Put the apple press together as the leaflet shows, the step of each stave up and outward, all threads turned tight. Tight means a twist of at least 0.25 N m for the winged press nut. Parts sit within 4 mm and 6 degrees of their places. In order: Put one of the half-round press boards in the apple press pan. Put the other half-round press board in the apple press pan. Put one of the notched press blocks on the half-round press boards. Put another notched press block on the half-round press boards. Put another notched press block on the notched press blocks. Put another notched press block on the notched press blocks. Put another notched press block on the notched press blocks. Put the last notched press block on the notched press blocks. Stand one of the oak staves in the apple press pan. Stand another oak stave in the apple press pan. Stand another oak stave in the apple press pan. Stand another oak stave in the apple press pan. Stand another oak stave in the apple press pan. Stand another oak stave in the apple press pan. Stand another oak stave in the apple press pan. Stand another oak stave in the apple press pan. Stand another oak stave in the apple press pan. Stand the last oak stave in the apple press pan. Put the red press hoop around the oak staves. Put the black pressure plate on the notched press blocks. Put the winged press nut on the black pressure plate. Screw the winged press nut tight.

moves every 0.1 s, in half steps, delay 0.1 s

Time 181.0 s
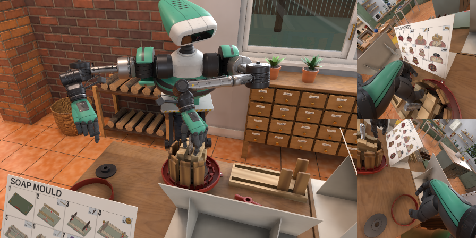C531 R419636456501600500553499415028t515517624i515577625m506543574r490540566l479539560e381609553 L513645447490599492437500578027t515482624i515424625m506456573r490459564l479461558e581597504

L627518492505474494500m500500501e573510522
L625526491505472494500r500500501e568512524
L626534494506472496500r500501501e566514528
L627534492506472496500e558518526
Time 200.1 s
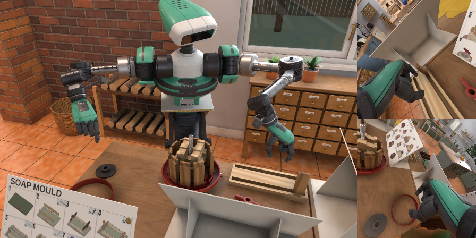C531 R419636456501600500553500415028t515517624i515577625m506543574r490540566l479539560e381609553 L594657444499600500409499540028t515483624i515424625m507456574r490460566l479461559e618601526

L583514457501486498500
L563514467498492499500
L543512478
L528508486
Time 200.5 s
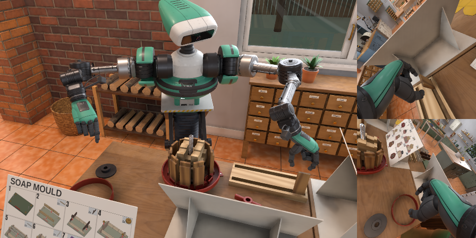C531 R419636456500600500553500415028t515517624i515577625m506543574r490540566l479539560e381609553 L608660437499600500406499533028t515483624i515424625m507456574r490460566l479461559e617603525

L514504493
hold
hold
hold
L499512502
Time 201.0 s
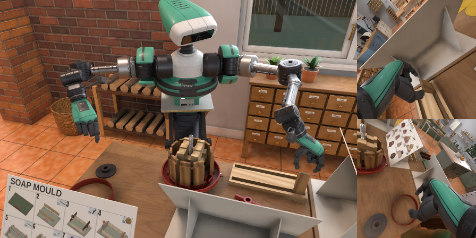C531 R419636456501600500553500415028t515517624i515577625m506543574r490540566l479539560e381609553 L610661436500600500406500534028t515483624i515424625m507456574r490460566l479461559e617603525

L499526502
L499532502501500498500
L498526499
L500514500
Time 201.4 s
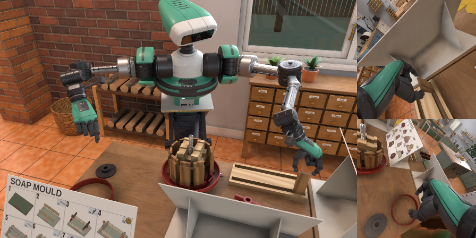C531 R419636456501600500553500415028t515517624i515577625m506543574r490540566l479539560e381609553 L610666436500600500406500534028t515483624i515424625m507456574r490460566l479461559e617606524

L499504502
hold
hold
Lt500497500i500502500
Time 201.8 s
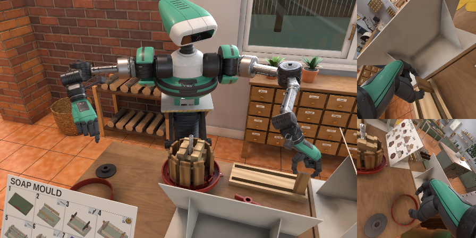C531 R419636456501600500553500415028t515517624i515577625m506543574r490540566l479539560e381609553 L610667436501600500406501534028t515483624i515424625m507456574r490460566l479461559e617606524

Lt500495500i500505500
hold
Lt500496500i500504500
hold
Lt501491498i501510498m500500498r500500498l500500498
L500500500t501485497i502516496m500500497r500500497l501500497
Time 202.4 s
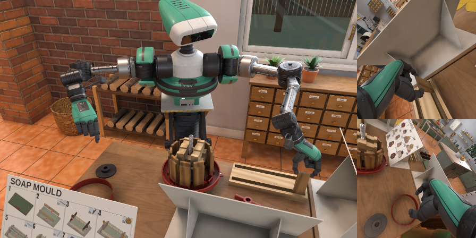C531 R419636456501600500553500415028t515517624i515577625m506543574r490540566l479539560e381609553 L610667436501600500406500534023t515479624i515427626m507456574r490460566l479461559e617606524

Lt501484496i502516496m500500497r500500497
Lt501483496i502517496m500500497r500500497l501499497
L500498500m500500497r500500497
L500494500m500500497r500500497l500500498
